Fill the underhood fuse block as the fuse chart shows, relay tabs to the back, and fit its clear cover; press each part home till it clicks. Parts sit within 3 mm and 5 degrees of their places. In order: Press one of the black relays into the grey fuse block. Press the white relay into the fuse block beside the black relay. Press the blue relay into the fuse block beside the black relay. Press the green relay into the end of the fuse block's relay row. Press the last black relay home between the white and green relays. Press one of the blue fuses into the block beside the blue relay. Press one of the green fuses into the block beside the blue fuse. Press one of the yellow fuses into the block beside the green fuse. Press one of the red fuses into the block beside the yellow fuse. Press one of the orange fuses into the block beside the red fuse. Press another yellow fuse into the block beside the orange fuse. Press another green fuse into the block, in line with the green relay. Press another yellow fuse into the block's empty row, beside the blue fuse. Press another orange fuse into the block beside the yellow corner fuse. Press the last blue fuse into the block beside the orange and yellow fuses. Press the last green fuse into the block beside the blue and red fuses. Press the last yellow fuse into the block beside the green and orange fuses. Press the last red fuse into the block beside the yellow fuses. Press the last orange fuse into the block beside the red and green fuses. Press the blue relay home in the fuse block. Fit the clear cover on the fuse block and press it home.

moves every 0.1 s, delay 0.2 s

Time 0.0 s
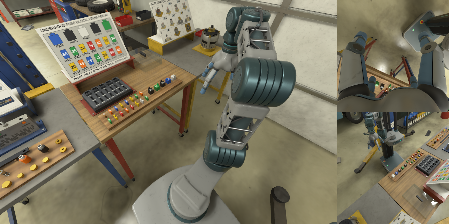C549 R559602382500600500416500446160t500407658i593500658m500593658r407500658e550546312 E468549

hold
R500497500
R500490500e500491500
R500482500e500482500
R500477500e500477500
R500479500e500478500
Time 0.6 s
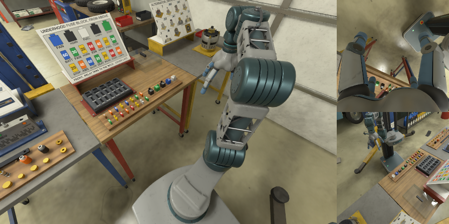C549 R559602382500600500416500446160t500407658i593500658m500593658r407500658e550547312 E468549

R500486500e501484500
hold
R500500500
hold
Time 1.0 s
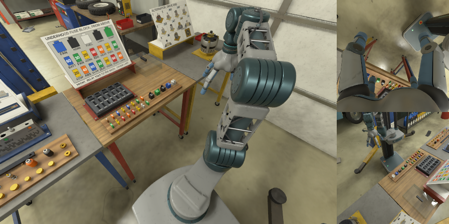C549 R559602382500600500416500446160t500407658i593500658m500593658r407500658e550546312 E468549

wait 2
B500500499
B502500493
B506500484
B509500474
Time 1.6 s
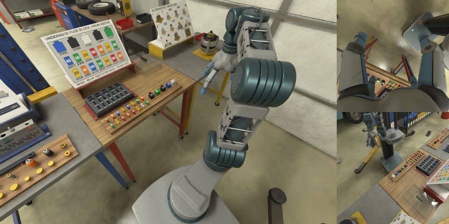C549 R559602382500600500416500446160t500407658i593500658m500593658r407500658e550546312 E468549

B512500465
R501500499 B514499457
B517499449
B519499443
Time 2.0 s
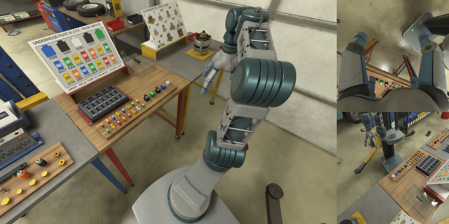C549 R559602382500600500416500446160t500407658i593500658m500593658r407500658e550546312 E468549

B522499437
B524498431
B525498427
R501500500 B526498425
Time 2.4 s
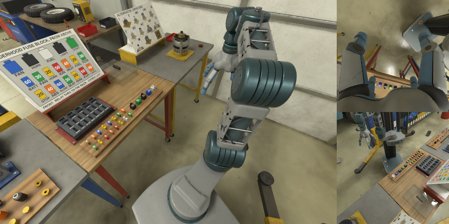C549 R559602382500600500416500446160t500407658i593500658m500593658r407500658e550546312 E468549

B527498423
B527498420
B527498420
B527498421
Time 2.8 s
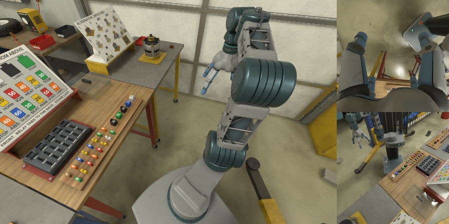C549 R559602382500600500416500446160t500407658i593500658m500593658r407500658e550546312 E468549

B527498423
B526498427
B524498431
B522498436
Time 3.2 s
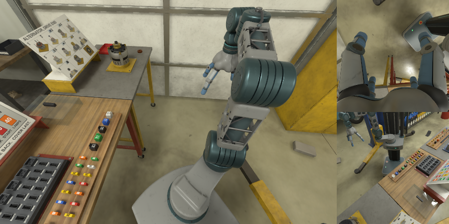C549 R559602382500600500416500446160t500407658i593500658m500593658r407500658e550546312 E468549

B520498442
B517499449
B515499457
R499499500 B512499464
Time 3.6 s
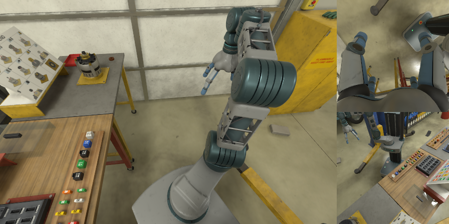C549 R559602382500600500416500446160t500407658i593500658m500593658r407500658e550546311 E468549

B509499472
B506499482
B504499491
R499500500 B503499500
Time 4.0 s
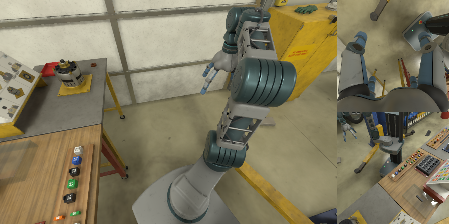C549 R559602382500600500416500446160t500407658i593500658m500593658r407500658e550546311 E468549

B505499511
B510500524
B517500537
R498499501 B522500548
